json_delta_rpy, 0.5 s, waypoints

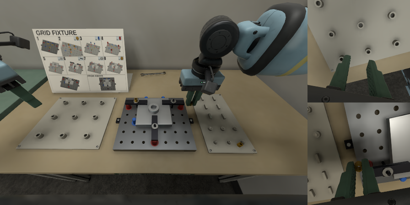R 469 -139 104, -1 0 -100, -3 100 0, 12. L 425 365 159, 0 0 -100, -51 -86 0, 29. Base. Head 0 48. Camera 215 0 384, 67 0 -74, 0 -100 0

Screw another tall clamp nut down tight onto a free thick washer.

{"right": {"position": {"x": 40.9, "y": 51.4, "z": -10.1}, "rotation": {"roll": 0.3, "pitch": -0.6, "yaw": 43.6}, "grip": 0.00}, "left": {"position": {"x": -0.1, "y": 0.0, "z": 0.0}, "rotation": {"roll": -0.1, "pitch": 0.0, "yaw": 0.0}}, "base": {"forward": 0.0, "left": -0.1, "turn_left": 0.0}, "head": {"pan": -0.2, "tilt": 0.0}}
